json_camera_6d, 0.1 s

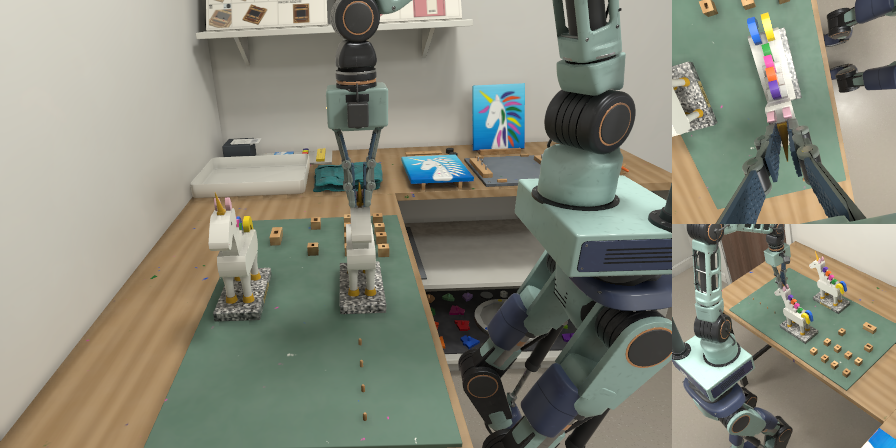R 41 -52 801, 5 90 43, 100 -4 -3, 12. Base. Camera 547, -4 -91 -42
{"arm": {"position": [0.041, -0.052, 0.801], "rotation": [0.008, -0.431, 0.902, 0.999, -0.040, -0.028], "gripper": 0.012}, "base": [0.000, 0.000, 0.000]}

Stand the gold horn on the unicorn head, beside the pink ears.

{"arm": {"position": [0.041, -0.048, 0.803], "rotation": [0.008, -0.432, 0.902, 0.999, -0.040, -0.028], "gripper": 0.008}, "base": [0.000, 0.000, 0.000]}
